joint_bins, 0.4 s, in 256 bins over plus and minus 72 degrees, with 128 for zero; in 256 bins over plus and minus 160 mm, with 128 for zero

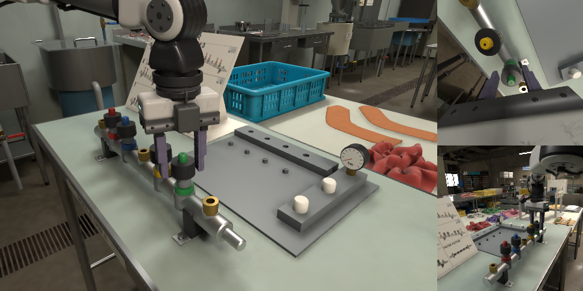R joints -64 103 91 141 82 80 -139, 542 -33 110, -1 1 -100, 89 -45 -1, 49. Torso joints 686. Base. Camera 262 -335 351, 70 56 -45, 63 -78 1

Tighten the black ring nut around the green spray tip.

128 128 128 128 128 128 128 52 128 128 128 128
